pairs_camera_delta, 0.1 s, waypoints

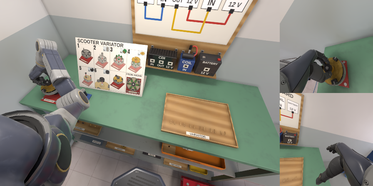R 483 112 284, 0 16 99, 69 -72 11, 96, tips 15 -12 123, 21 106 124, 4 106 125, -13 107 122, -28 104 102. L -530 -63 710, 1 62 79, 96 -22 16, 23, tips 15 -28 124, 24 -66 125, 6 -66 125, -10 -40 63, -21 -39 57. Base. Head 18 52. Camera 1423, 0 -62 -78

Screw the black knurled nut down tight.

R: position x=+0 y=+0 z=+0 rotation rx=+0.1 ry=+0.0 rz=+0.0 | L: position x=-1 y=+0 z=-1 rotation rx=+0.0 ry=+8.7 rz=+11.1 grip=-15 thumb thumb_x=+1 thumb_y=-20 thumb_z=-6 index index_x=-2 index_y=+10 index_z=-3 middle middle_x=+0 middle_y=+10 middle_z=-4 ring ring_x=+0 ring_y=+0 ring_z=-2 little little_x=+0 little_y=-1 little_z=-2 | base forward=+0 left=+0 turn_left=+0.0 | head pan=-0.1 tilt=-0.1
